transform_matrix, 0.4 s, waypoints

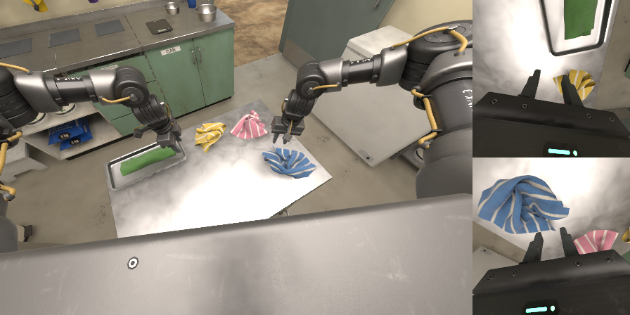R 504 -236 963, 3 5 -100, 19 98 6, 35. L 523 187 976, 7 -11 -99, 100 -2 7, 42. Base. Head -7 60. Camera 116 3 1538, 49 -7 -87, -12 -99 1
right matrix: -0.981 0.194 0.027 0.504 0.195 0.979 0.055 -0.236 -0.016 0.059 -0.998 0.963; gripper: 0.035
left matrix: 0.026 0.997 0.068 0.523 0.994 -0.018 -0.112 0.187 -0.110 0.070 -0.991 0.976; gripper: 0.042
base: 0.000 0.000 0.000
head: -0.122 1.050

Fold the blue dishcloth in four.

right matrix: -0.990 -0.139 -0.004 0.526 -0.139 0.990 -0.002 -0.236 0.004 -0.002 -1.000 0.929; gripper: 0.032
left matrix: 0.377 0.923 0.079 0.498 0.915 -0.358 -0.185 0.070 -0.143 0.142 -0.980 0.970; gripper: 0.039
